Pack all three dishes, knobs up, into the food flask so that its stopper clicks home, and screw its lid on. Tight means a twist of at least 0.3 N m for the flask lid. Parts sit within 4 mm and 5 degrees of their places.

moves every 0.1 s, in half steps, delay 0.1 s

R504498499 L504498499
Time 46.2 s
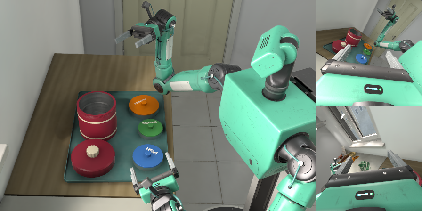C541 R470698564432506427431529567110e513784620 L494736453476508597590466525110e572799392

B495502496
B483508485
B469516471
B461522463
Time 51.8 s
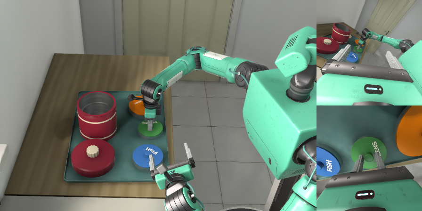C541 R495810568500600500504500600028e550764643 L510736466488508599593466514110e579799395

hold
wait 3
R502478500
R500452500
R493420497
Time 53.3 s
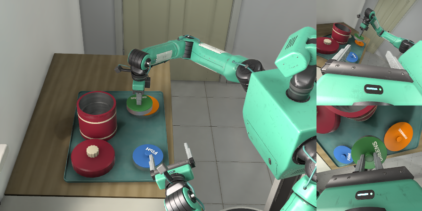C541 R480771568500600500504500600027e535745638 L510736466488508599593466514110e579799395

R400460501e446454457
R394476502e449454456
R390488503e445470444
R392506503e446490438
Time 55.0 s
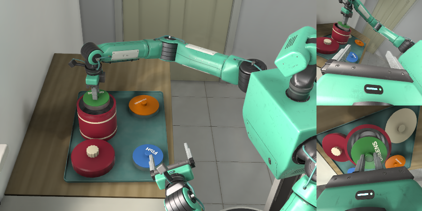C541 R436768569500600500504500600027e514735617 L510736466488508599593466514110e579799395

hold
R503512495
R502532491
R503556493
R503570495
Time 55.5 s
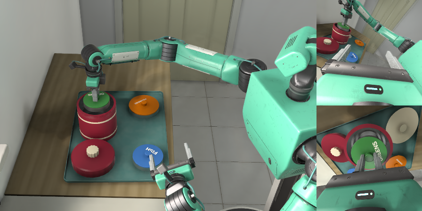C541 R436772568500600500504500600027e514737617 L510736466488508599593466514110e579799395

R504580499
R504582499
R504582501
R504576499
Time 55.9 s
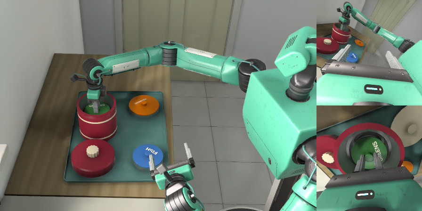C541 R436789567500600500504500600027e515743618 L510736466488508599593466514110e579799395

R504564499
R504552501
R504534499
R504522499
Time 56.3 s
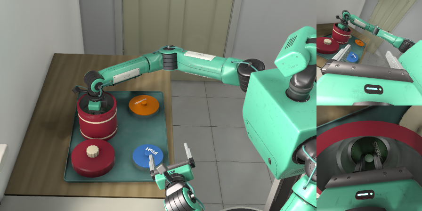C541 R435803568500600500504500600027e516748618 L509736466488508599593466514110e579799395

R504508499
R504500499
hold
hold
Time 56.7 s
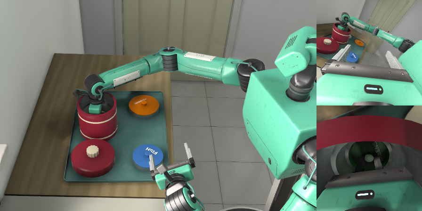C541 R436807568500600500504500600027e516749618 L510736466488508599593466514110e579799395

R502498500500500500521
hold
hold
R503496497
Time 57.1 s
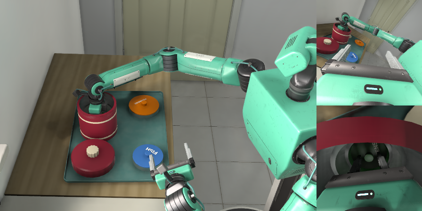C541 R436807568500600500504500600048e516749618 L510736466488508599593466514110e579799395

R503484497
R503464497
R505436497
R511410494
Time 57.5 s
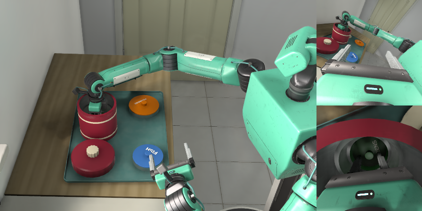C541 R436802567500600500504500600048e516748618 L510736466488508599593466514110e579799395

R518394488
R525388482
R537394472
R551404462
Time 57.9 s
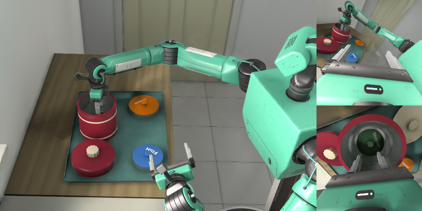C541 R440781565500600500504500600048e516742619 L510736466488508599593466514110e579799395

R565424451500498500500
R575444441499494504500
R584468435497490507500e506490511
R590494431498486509500
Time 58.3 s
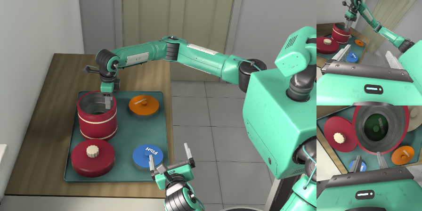C541 R453766555497600500501500600048e517737621 L510736465488508599593466514110e579799395

R590516431498484511500
R586532432498484511500
R584544435498484511500
R579556438498484511500
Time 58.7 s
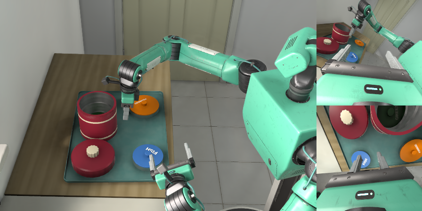C541 R471771541489599498490501600048e519738624 L510736465488508599593466514110e579800395

R576566443498482511500
R571572448498482511500
R562580454498484511500
R552588458497484513500
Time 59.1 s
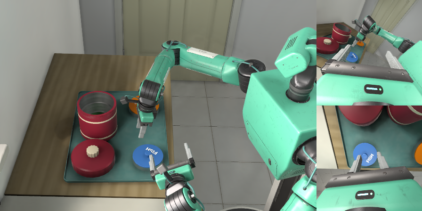C541 R486785530481598495478501598048e519744623 L510736465488508599593466514110e579800395

R538582469498484511500
R521566483498486509500
R509542494499492506500
R506518499499496504500
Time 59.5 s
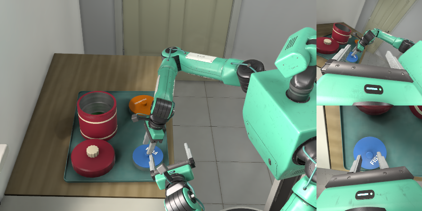C541 R493801524475596491468500595048e520753622 L510736465488508599593466514110e579800395

R504502499
hold
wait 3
R500498500
hold
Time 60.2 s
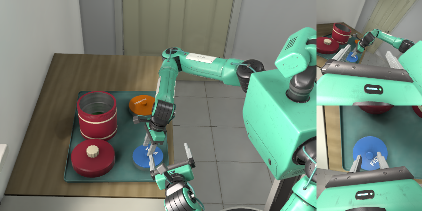C541 R493802524474596490467500594048e521754622 L510736465488508599593466514110e579800395

hold
hold
R504510501
R506522501500500500495
R506526501
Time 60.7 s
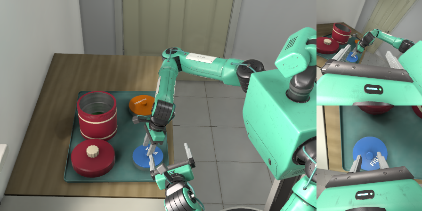C541 R493803524474596490467500594048e521754622 L510736465488508599593466514110e579800395

R504524499500500500490
R502518500
R502510500
hold
